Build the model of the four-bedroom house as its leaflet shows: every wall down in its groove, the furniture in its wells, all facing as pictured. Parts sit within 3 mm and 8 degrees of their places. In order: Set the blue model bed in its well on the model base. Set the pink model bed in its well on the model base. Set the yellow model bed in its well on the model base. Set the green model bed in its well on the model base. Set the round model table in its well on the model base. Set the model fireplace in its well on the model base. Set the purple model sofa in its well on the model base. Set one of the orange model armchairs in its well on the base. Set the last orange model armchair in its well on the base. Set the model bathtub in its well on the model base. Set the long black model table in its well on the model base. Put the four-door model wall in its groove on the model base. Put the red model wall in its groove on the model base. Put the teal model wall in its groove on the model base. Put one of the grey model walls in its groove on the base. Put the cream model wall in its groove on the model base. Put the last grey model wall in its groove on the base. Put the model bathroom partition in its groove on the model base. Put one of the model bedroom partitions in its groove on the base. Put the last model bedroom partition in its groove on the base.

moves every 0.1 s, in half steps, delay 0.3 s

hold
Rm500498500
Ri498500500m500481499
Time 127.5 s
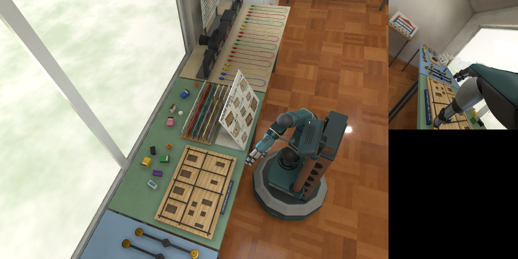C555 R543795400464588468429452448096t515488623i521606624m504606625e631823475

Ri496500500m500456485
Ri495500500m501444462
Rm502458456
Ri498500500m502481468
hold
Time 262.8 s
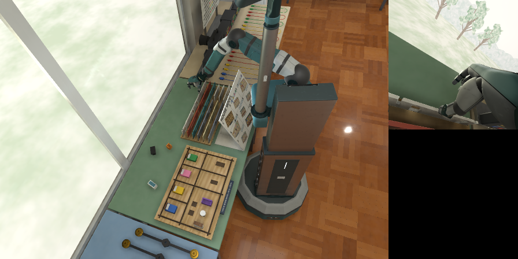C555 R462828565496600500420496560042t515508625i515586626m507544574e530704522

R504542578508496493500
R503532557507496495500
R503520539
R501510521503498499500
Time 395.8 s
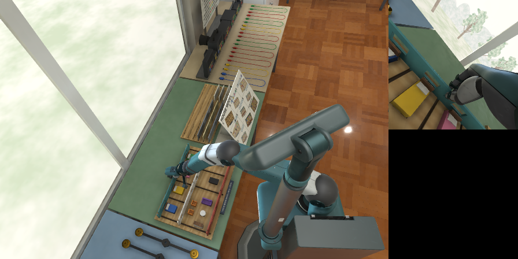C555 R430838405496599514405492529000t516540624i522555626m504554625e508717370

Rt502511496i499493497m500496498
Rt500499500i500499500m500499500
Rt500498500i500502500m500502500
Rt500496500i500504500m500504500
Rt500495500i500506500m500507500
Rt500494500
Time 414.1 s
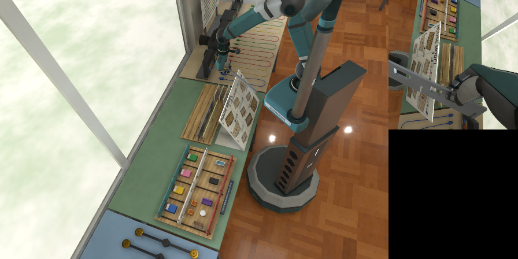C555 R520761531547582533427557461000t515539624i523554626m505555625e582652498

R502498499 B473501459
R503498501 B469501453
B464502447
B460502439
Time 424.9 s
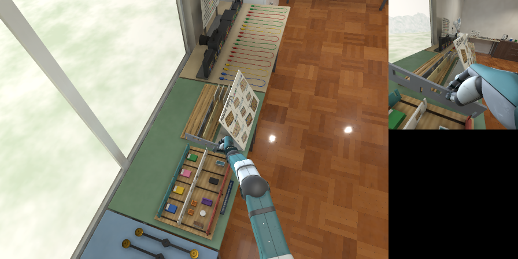C555 R499815437451582529543495590000t515539624i523554626m505555626e526715332

R506500487502502504500
R513500475505506507500
R515500469504508508500
R513500472504506508500
R507506482502504504500
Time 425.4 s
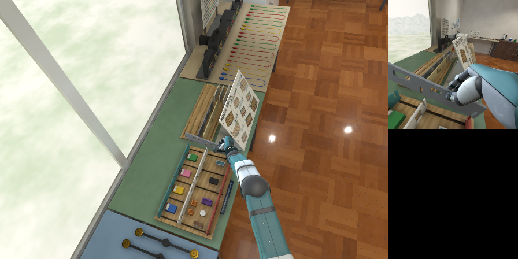C555 R499815436450581530545495589000t515539624i523554626m505555626e526714332

R501510493
R497512500
R494512501
R493510502500500500500
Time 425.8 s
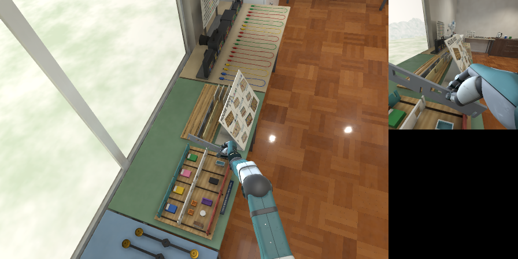C555 R502816431447578534549494587000t515539624i523554626m505555626e527711331

R492508504
R490508502500498500500
R490510502
R492510504
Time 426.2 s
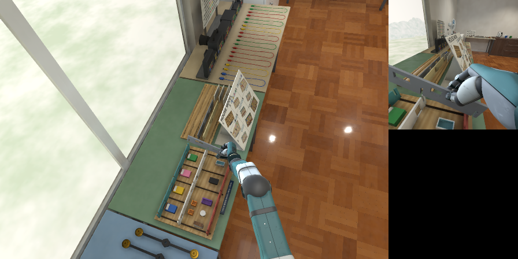C555 R501818431447578534548495587000t515539624i523554626m505555626e527713331

R493508502
R493508502
R492508504502500501500
R492508504
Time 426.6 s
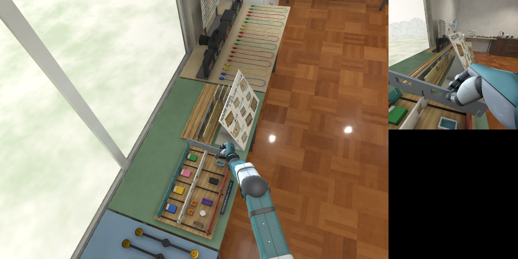C555 R499820432447578533548495588000t514539624i523554626m505555626e526716332

R493508502500498500500
hold
hold
hold
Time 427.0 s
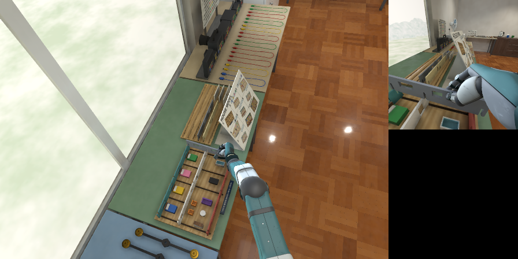C555 R498822433446578533547495588000t514539624i523554626m505555626e525718332

R498492499
R497484500
R498480506
R496484507
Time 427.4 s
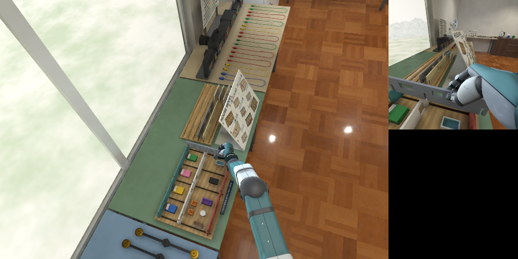C555 R498822433447578533547495588000t514539624i523554626m505555626e525718332

R496488515498498499500
R495494519
R494498521500498497500
R493500518500498497500
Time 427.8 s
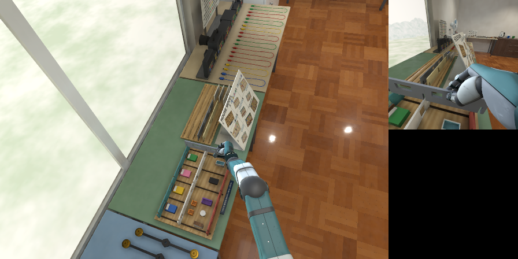C555 R497819434447578533547495588000t513540624i523554626m505556626e525716332

R495498512
hold
R500500500
hold
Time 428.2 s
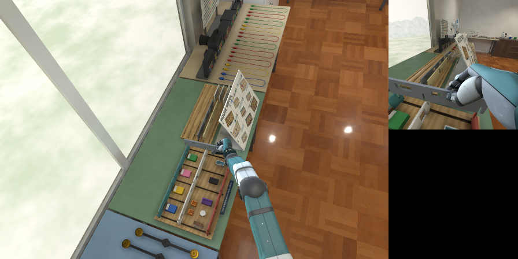C555 R496818438448579531545495589000t513540624i523554626m505556626e525719332

hold
hold
hold
hold
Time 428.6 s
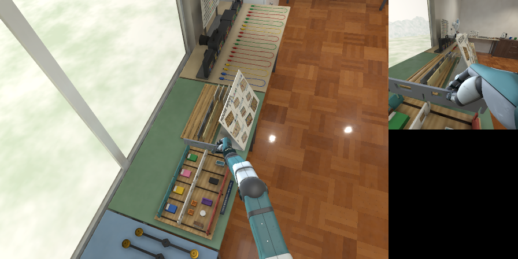C555 R496818438448579531545495589000t513540624i523554626m505556626e525720332

hold
R498500499
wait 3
R506498489501504506500
R512498476503508513500
R514498470504510514500
R514500473504510514500
R510504482
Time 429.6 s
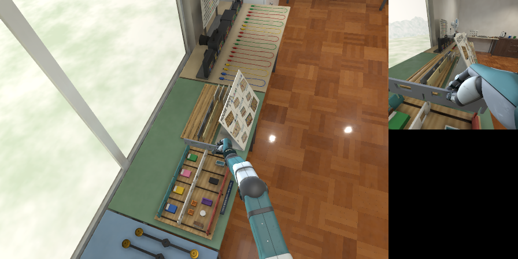C555 R496818437446578533547496588000t513540623i523554626m505556626e525719332

R504508493502502504500
R498510499
R497512500
R496510502
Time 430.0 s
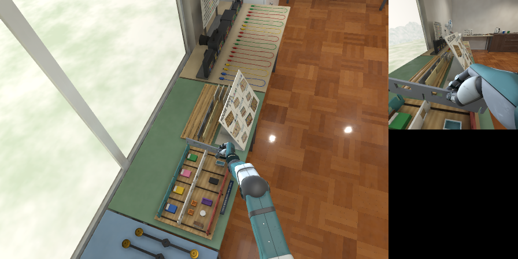C555 R499819432443573538552497585000t513540623i523554626m505556626e526715332

R493510502
R493510502
R493510502
R496504502500500500500
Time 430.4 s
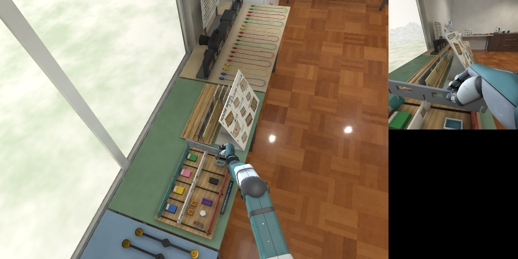C555 R498821432442572538552497585000t513540623i523554626m505556626e525717332

hold
hold
R498494499
R497484500
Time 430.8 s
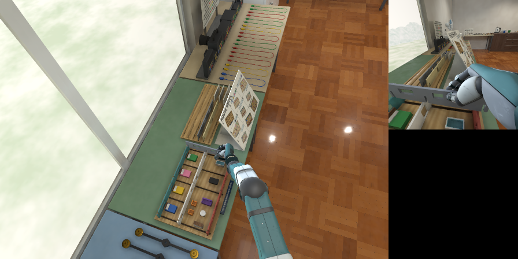C555 R497822433442572538552497585000t513540623i523554626m505556626e525719332

R498480506
R498482509500498500500
R496490515498498499500
R492494519498498499500
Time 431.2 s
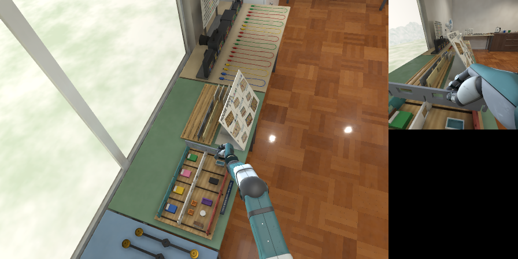C555 R497820433442572538552497585000t512540623i523554626m505556626e525718332

R492498519500498497500
R495498519500498497500
hold
R499500504
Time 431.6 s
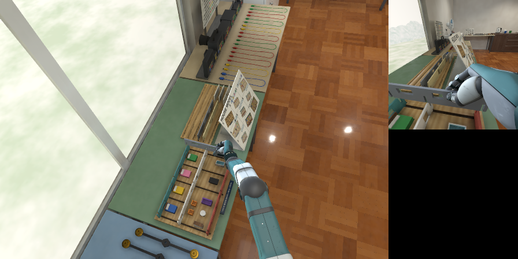C555 R496818436443573536551497586000t512540623i523554626m505556626e525718332

hold
hold
hold
R500500500
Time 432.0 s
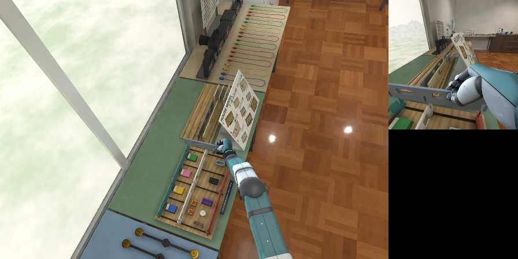C555 R495819438443574536550497586000t512540623i523554626m505556626e525720332

R500506500497502503500
R503510500496504505500
R503510500496504505500
R502510501
R500510500
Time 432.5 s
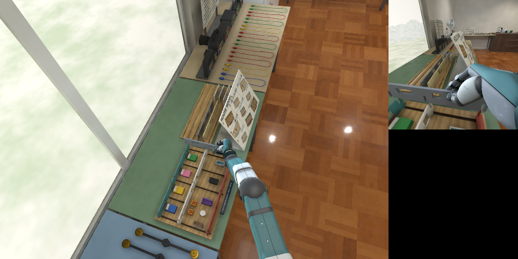C555 R495820438443574535551499586000t512540623i523554626m505556626e524721332

R500510500
R500510500
R500510500
R500510500
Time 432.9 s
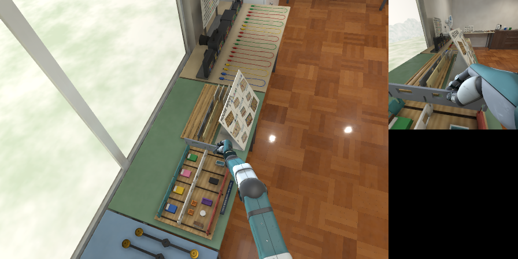C555 R496822438442574535552501585000t512540623i523554626m505556626e525723333

R500510500
R500510500
R500510500
R500510500
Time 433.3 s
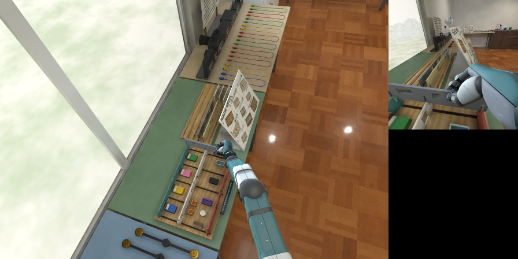C555 R496824439442574535552500585000t512540623i523554626m505556626e525725333

R500510500
R498510499
R500510497
R500510500
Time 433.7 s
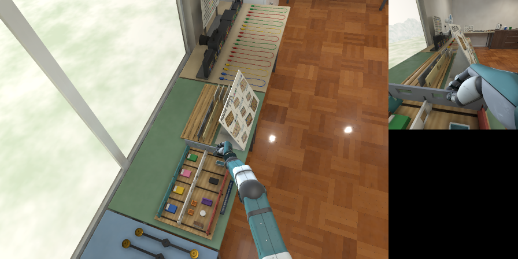C555 R496826439442574535552500585000t512540623i523554626m505556626e525727333

R500508500
R500508500
R498508499
R498508499
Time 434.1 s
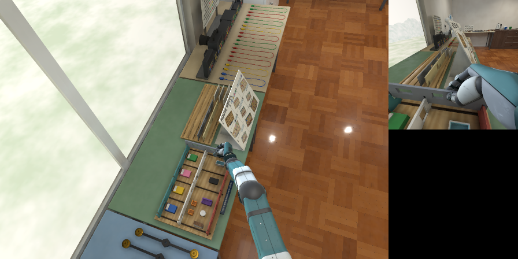C555 R496829439442574535552500585000t512540623i523554626m505556626e525729333

R498508499
R500508500
R499508502
R496508502
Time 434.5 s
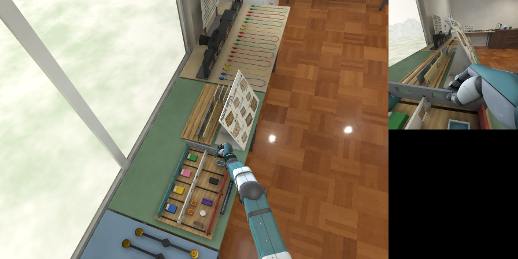C555 R496830438442573535552500585000t512540623i523554626m505556626e525731333

R496510502
R493512502
R494514501
R494516501
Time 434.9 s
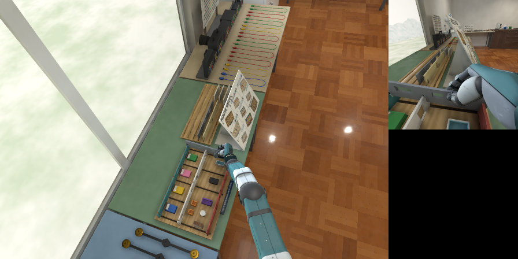C555 R496831438442573535553500585000t512540623i523554626m505556626e525732333

R493518502
R493518502
R497500500
R502486501
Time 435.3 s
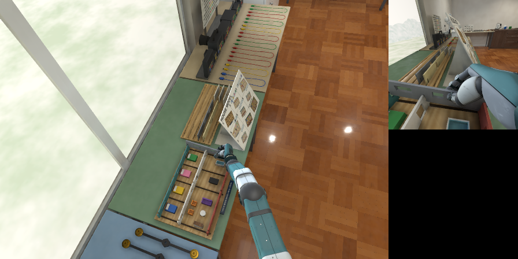C555 R496832438442573536553500585000t511540623i523554626m505556626e525733333

hold
R503500500
hold
hold
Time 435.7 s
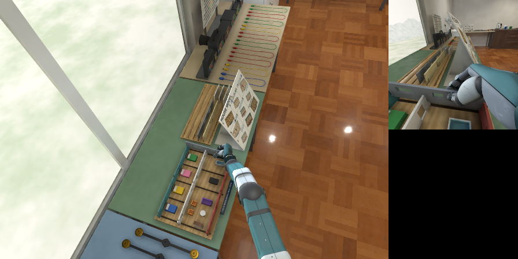C555 R496832438442573535552500585000t511540623i523554626m505556626e524733333

hold
R497500500t504510497i499494498m500495498
Rt500501500i500500501m500499500
Rt500498500i500502500m500502500
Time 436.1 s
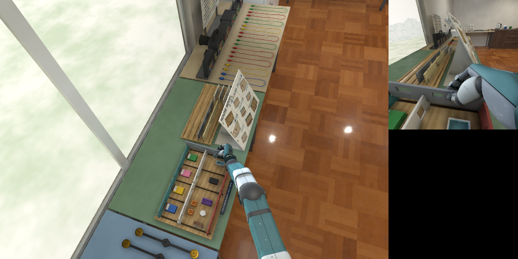C555 R496832438442574535552500585000t511540623i523554626m505556626e525733333

R497498500t500496500i500504500m500504500
Rt501494500i500507499m500505499
Rt503494500i500510499
Rt503497500i499507498m500502499
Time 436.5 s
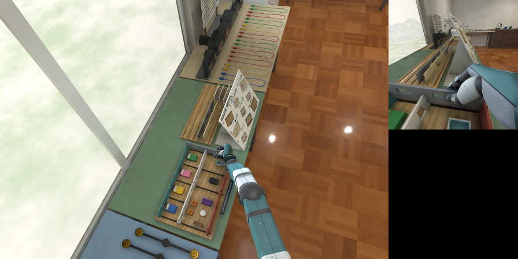C555 R496832438442573535552500585004t511537624i523555627m505558626e525733333

Ri499503499
Ri499500500m500499500
Rt501500501i499499500
hold
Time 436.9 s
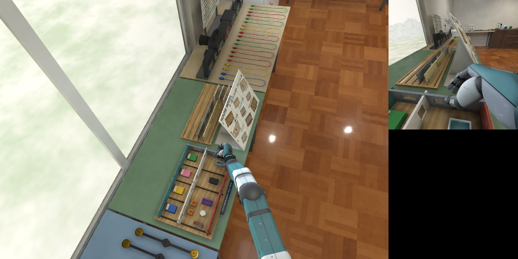C555 R495832439442573535552500585015t514532624i522562625m505562625e524733333

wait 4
R503500500
hold
hold
hold
R501474498
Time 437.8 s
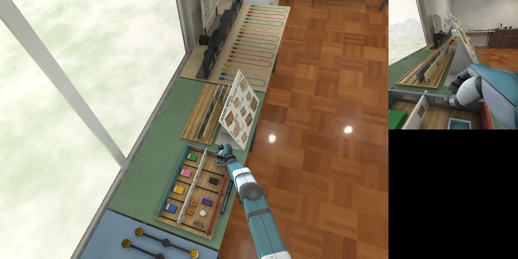C555 R496832438442573535552500585015t515532625i521562625m505561626e524733333

R505448491497502500500
R521436471489506504500
R537438448479512506500
R554440425472518508500
R563440407467522509500
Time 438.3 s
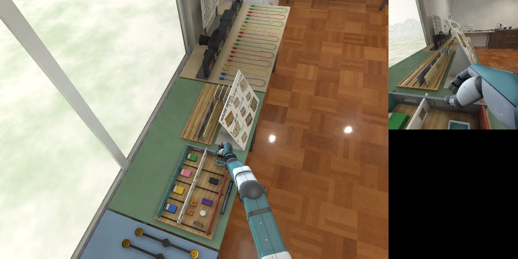C555 R496827438442573535553501585015t515532625i521562625m505561626e525727333

R567440400464524509500
R568440401464526509500
R568440401464528509500
R570440399462530508500
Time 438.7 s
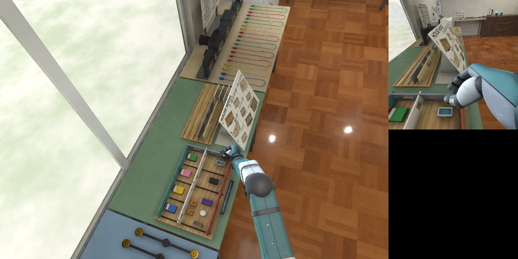C555 R507814423441575529562519576014t515532625i521562625m505561626e529702329

R568440398462530508500
R571440398462532508500
R571442398465534508500
R570442399465534508500
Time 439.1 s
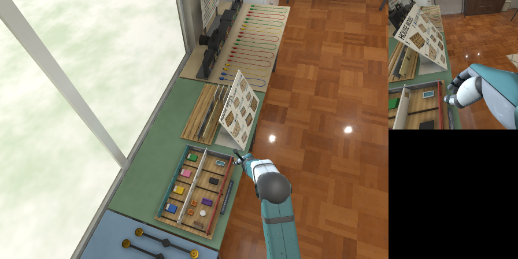C555 R521801401441577522573541554015t515532625i521562625m505561626e536680318

R570440399464536506500
R570442402467536506500
R563450414469534506500
R552458427473530504500
